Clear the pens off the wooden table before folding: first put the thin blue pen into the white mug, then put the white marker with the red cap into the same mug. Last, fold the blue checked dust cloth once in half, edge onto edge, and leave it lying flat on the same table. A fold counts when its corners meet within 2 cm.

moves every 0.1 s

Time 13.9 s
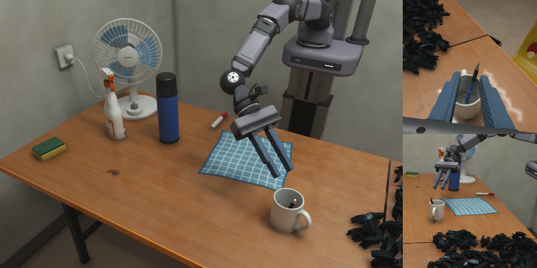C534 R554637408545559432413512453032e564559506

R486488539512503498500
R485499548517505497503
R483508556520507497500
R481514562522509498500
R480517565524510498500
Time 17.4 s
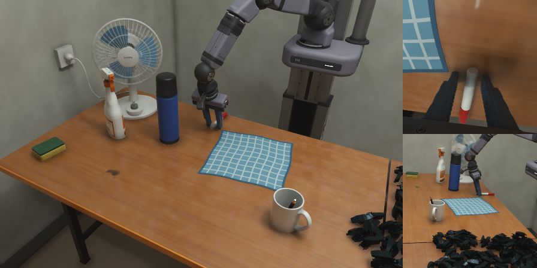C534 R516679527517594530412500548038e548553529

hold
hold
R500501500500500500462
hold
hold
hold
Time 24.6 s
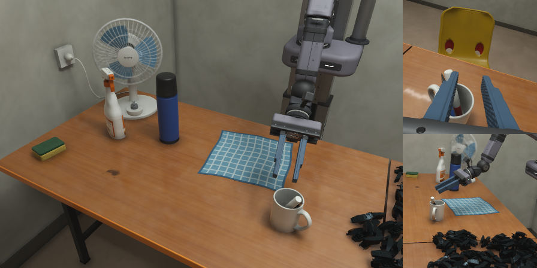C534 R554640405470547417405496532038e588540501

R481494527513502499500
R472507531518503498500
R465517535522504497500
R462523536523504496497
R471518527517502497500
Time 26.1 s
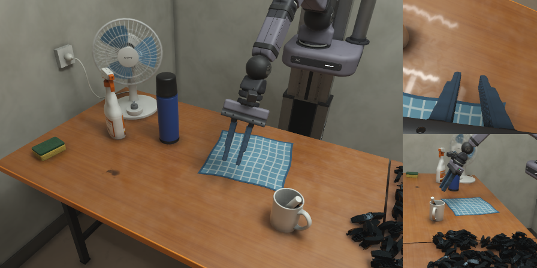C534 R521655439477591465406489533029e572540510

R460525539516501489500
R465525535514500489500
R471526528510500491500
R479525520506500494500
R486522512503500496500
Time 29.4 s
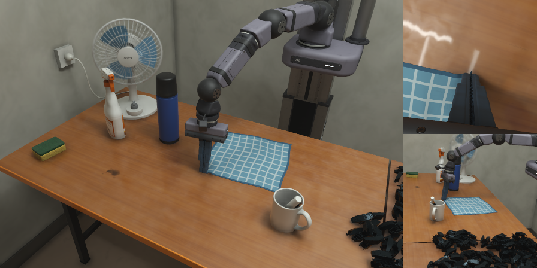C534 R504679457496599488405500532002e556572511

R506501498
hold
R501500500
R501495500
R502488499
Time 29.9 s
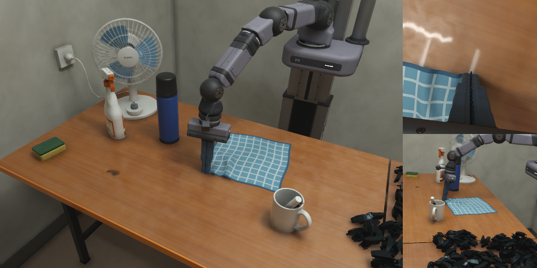C534 R506679456496599488405500532002e556569510

R505480498
R508477498
R506485498
hold
R500500500
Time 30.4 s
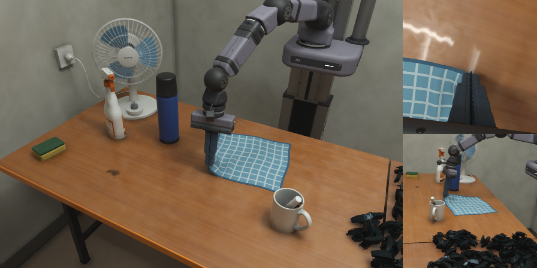C534 R509671455496599488405500532002e558561510

R500500500
R500499500
R502494501501501500500
R504487502503502501500
R509478502505503502500
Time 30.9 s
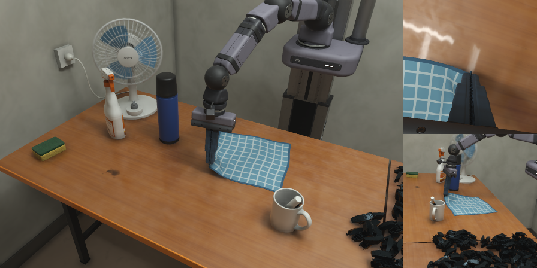C534 R509668456495599490406499533002e559559510

R514469501506504503500
R520463499508504505500
R525461496509503507500
R531464492508502508500
R535471488508501509500
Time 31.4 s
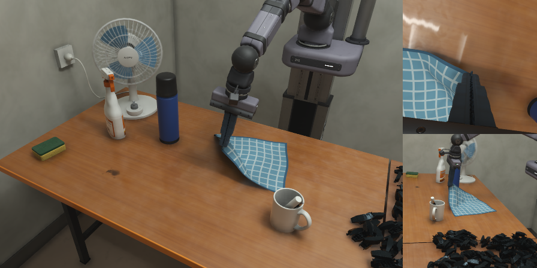C534 R521649454484599504409484538002e572544507

R537482484508500510500
R539493481507499510500
R540505480507498511500
R539513480507498512500
R536518481505498512500
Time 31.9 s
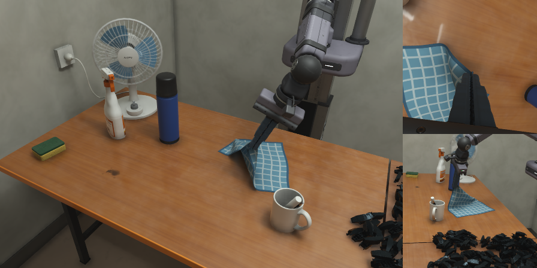C534 R542646445463591516414460532002e589545497

R532520484504498512500
R526519489503498510500
R520516492501499508500
R513511495500499505500
R508507497500499503500
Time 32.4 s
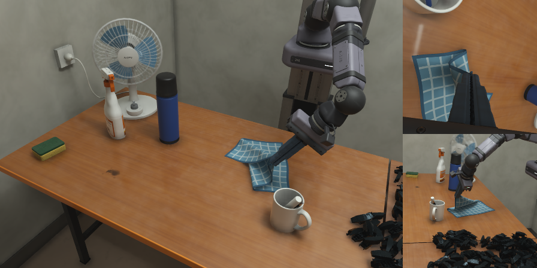C534 R556655439447583519422444528002e601556490

R503503498
hold
hold
hold
hold
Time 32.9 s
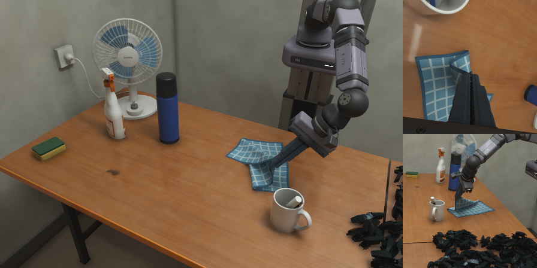C534 R556656438446582518422443527002e602557490

hold
R495497500500499500500
R489493500500498499500
R479487500500496499500
R472484500500494498500
R467485500500494498500
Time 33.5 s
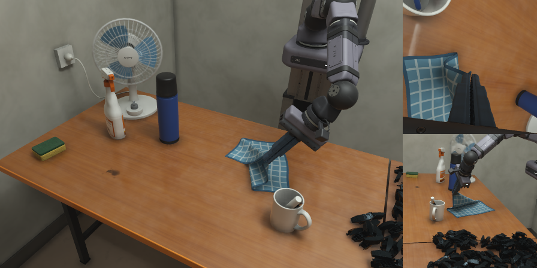C534 R548651438447583515420445523002e597553492

R464488500500494498500
R462495500499493498500
R462502501499493498500
R466510502500493498500
R470516501500493499500
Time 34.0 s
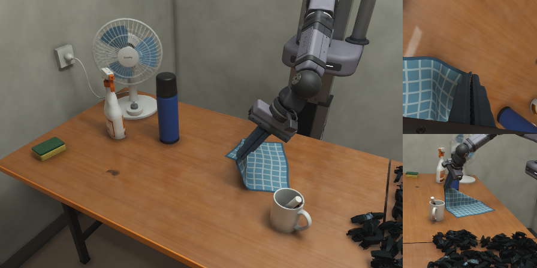C534 R528650439450586508415449513002e586552495

R478514500499495499500
R486510500499497499500
R494505500
hold
R500500500
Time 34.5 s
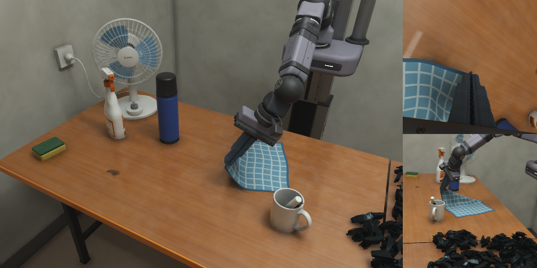C534 R521655439450587505414450509002e582555496

hold
hold
R505498499
R511496498500500501500
R520493497500500502500
R528492495501500503500
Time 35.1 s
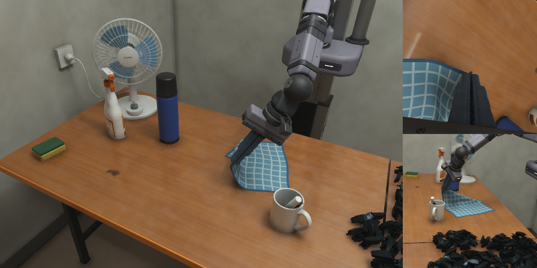C534 R528653438449586505415448509002e585552496

R533495494501500503500
R533499494501500503500
R531505495501500503500
R529510495500500503500
R522511497
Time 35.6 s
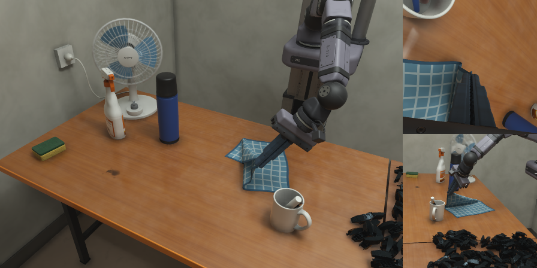C534 R545655435444582505418443508002e596552493

R513507498500500501500
R505504499
hold
R500500500
hold
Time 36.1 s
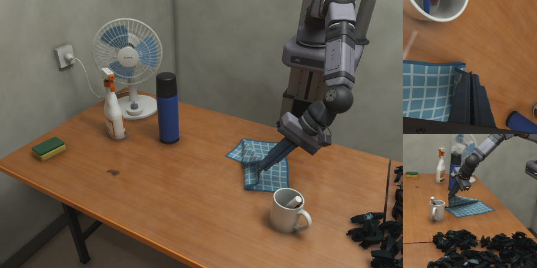C534 R547656435443582506418443508002e598553492

hold
R501500500
R508502498
R516505496
R521513495
R523521494
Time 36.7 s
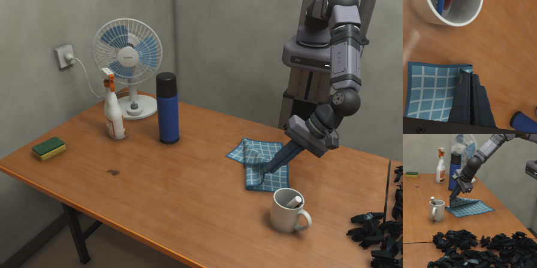C534 R553659433443582505418443508002e601555491

R522526495
R521527495
R520525496
R516521496500500500526
R509512497
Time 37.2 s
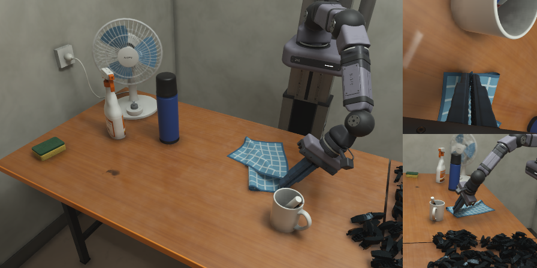C534 R564672431443582506419442508020e607568487

R503504500
R500500500
R500499500
R502495500
R504490500
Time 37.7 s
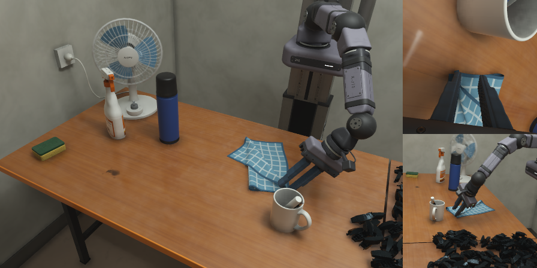C534 R565673431443582506419443508028e607568487

R504483504502499498500
R501478509504498495500
R493476517505497491500
R484478526507496487500
R474485535507495483500
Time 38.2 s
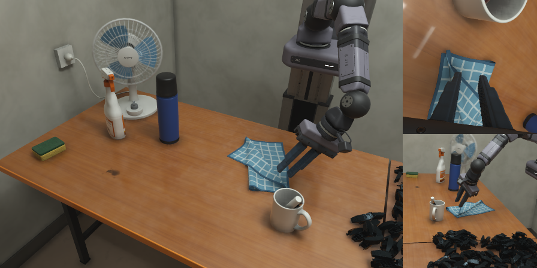C534 R562661438453588510412453500028e602552491

R466494541506494481500
R463501543504494481500
R463506543501495482500
R462510542498495483500
R462512541496495485500
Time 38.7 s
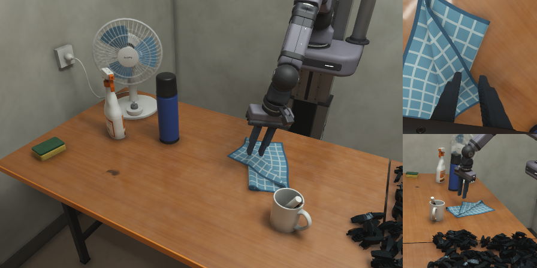C534 R543662461485598510402487489028e580541504

R465514537495496489500
R469516532494497492500
R477518524495498495500
R484517516496498498500
R491514507498499499500
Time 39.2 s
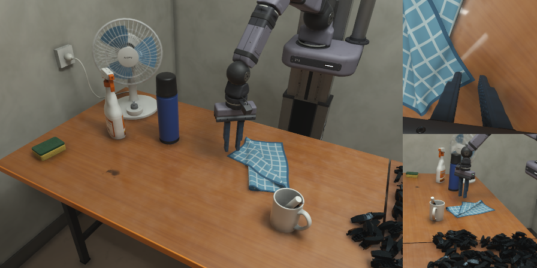C534 R528671476500600500401500485028e564544514

R497511502
R500506500
hold
hold
hold
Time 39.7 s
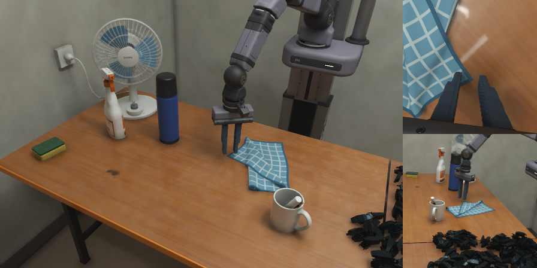C534 R527674476500600500401500485028e563546513

R500500500
R500502501
R500504502
R500506503
R500505502
R499505502
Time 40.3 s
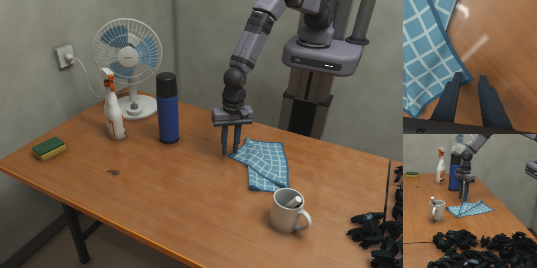C534 R527676477500600500401500485028e562547513

R499505502
R500505502
R500505501
R500506500
R500506500
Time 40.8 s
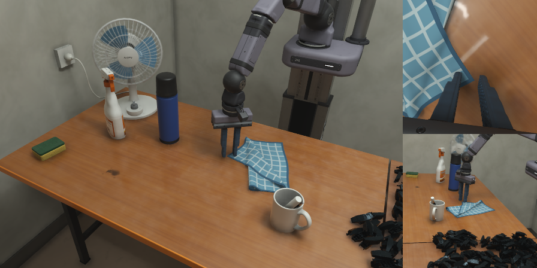C534 R527679478500600500401500485028e561549513

R500506500
R500500500
hold
hold
hold
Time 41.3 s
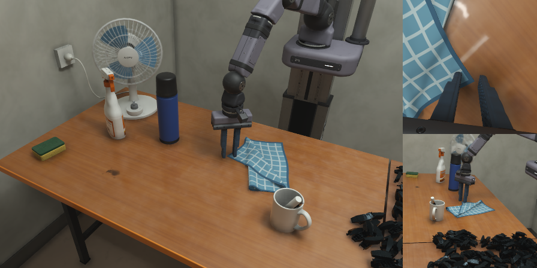C534 R527680478500600500401500485028e561549513

hold
hold
R500501500
R501501500500500500490
R503501500
R504501501500500500481
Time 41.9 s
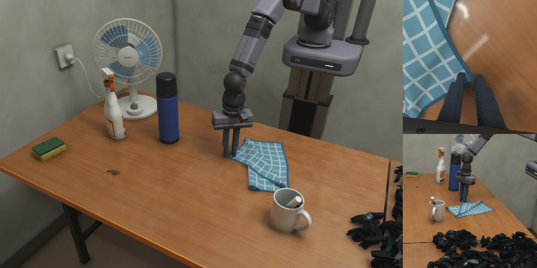C534 R528680478500600500401500485008e561549513

R505501501
R505501501500500500495
R506501501
R505501500
R503501500
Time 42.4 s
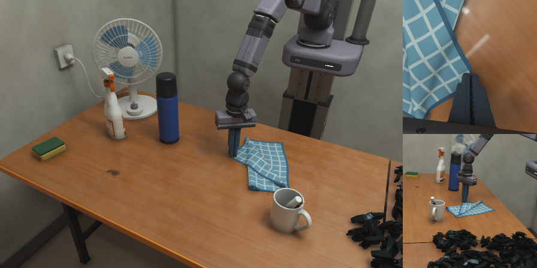C534 R530680479500600500401500485002e562548512

hold
R501495501
R503488501
R506480502
R508478503
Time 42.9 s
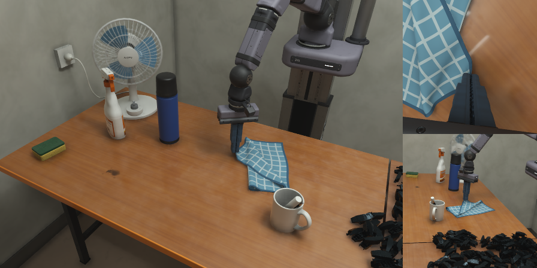C534 R532673479500600500401500485002e564543514

R505485502
R502495501
hold
hold
R502495500502499502500
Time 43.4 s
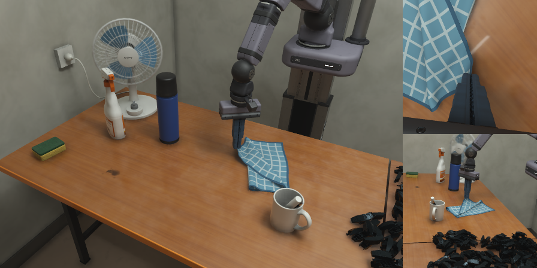C534 R533671480500600500401500485002e566540515

R503489499504498504500
R506482498506497508500
R510475498508496512500
R516471500509493516500
R522471501510491519500
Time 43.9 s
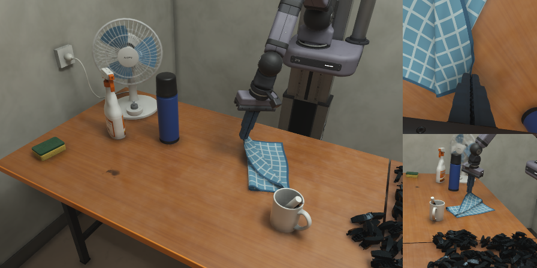C534 R539658480478597513405481474002e578531513

R528478502510489521500
R531487505509486521500
R533497507507483519500
R533505509506481517500
R531511511505480515500
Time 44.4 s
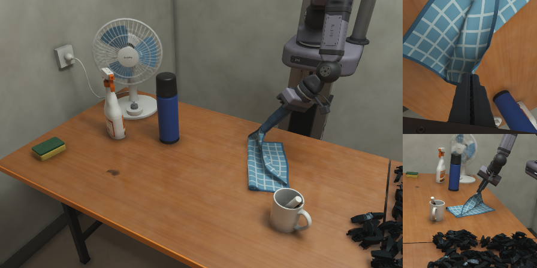C534 R556655483440579511430456443002e601527507

R528513510504480512500
R523513510502483508500
R518511509501486505500
R512508506501490503500
R507506504500494501500
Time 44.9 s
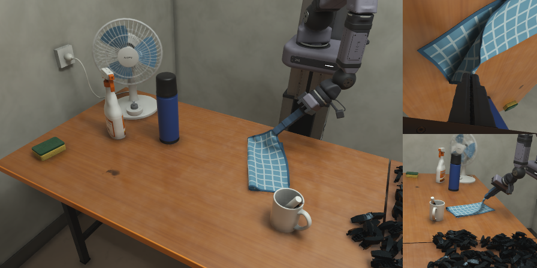C534 R567660488430571495455450426002e615534501

R503503502
R501501501
R500500500501500500500
hold
R500500500
